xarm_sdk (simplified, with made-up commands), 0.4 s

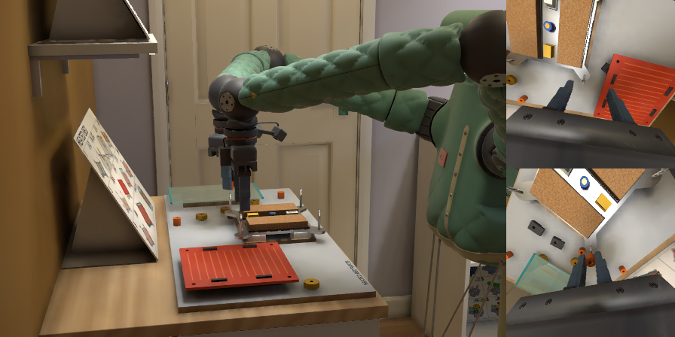R 743 103 108, -1 -1 -100, 59 81 -1, 17. L 738 287 118, 0 0 -100, -2 100 0, 62. Base. Camera 900 1602 501, -14 -96 -23, -99 14 -1
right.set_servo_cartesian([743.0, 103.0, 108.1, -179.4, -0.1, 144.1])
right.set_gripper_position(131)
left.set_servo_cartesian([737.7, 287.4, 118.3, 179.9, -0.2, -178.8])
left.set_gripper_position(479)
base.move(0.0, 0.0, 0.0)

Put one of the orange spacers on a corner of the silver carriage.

right.set_servo_cartesian([742.8, 103.3, 103.8, -179.4, -0.1, 144.1])
right.set_gripper_position(0)
left.set_servo_cartesian([737.6, 287.2, 118.5, 179.9, -0.1, -178.8])
base.move(0.1, 0.0, 0.0)
